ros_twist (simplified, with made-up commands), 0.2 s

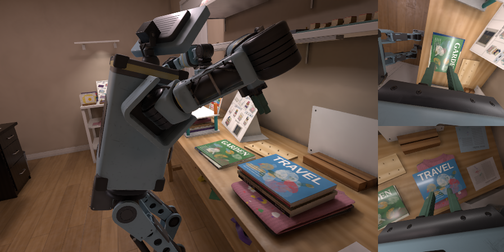R 407 -265 328, 33 -32 -89, -19 -94 27, 30. L 387 160 342, 1 -1 -100, 100 0 1, 30. Base. Camera -109 -874 535, 33 89 -31, 93 -37 -7

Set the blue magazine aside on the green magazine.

right_twist: {linear: {x: 0.000, y: 0.000, z: 0.000}, angular: {x: 0.00, y: 0.00, z: 0.00}}
right_gripper: {position: 0.030}
left_twist: {linear: {x: 0.000, y: 0.000, z: 0.000}, angular: {x: 0.00, y: 0.00, z: 0.00}}
left_gripper: {position: 0.030}
cmd_vel: {linear: {x: 0.000, y: -0.100}, angular: {z: -0.10}}
